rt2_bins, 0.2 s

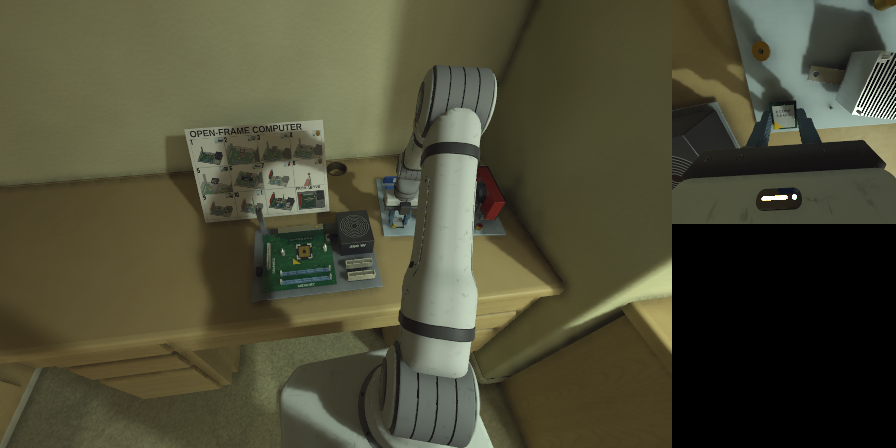R 581 -180 34, -1 0 -100, -18 -98 0, 36. Camera 0 135 778, 63 -12 -77, -19 -98 0

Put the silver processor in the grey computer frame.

0 127 135 153 128 128 130 254
